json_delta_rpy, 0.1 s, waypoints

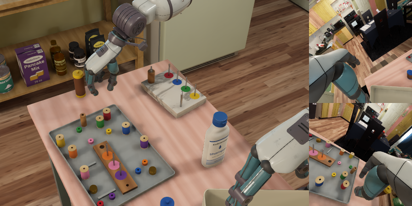R 714 -568 998, 1 1 -100, 100 -1 1, 17, tips 21 32 153, 23 84 155, 9 54 92. L 687 157 1331, 0 0 -100, -100 0 0, 119, tips 22 14 152, 30 -130 154, 6 -130 154. Base. Camera 1052 411 1886, -35 -64 -68, -88 47 2

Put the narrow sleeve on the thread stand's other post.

{"right": {"position": {"x": 68.4, "y": 16.3, "z": -15.5}, "rotation": {"roll": -0.9, "pitch": -1.0, "yaw": -0.1}, "thumb": {"thumb_x": 0.1, "thumb_y": -0.8, "thumb_z": 0.0}, "index": {"index_x": -0.2, "index_y": 0.2, "index_z": 0.0}, "middle": {"middle_x": -0.1, "middle_y": 0.1, "middle_z": -0.7}}, "left": {"position": {"x": 0.0, "y": -0.5, "z": -0.2}, "rotation": {"roll": -0.2, "pitch": 0.0, "yaw": 0.0}}, "base": {"forward": -0.1, "left": -0.3, "turn_left": 0.0}}
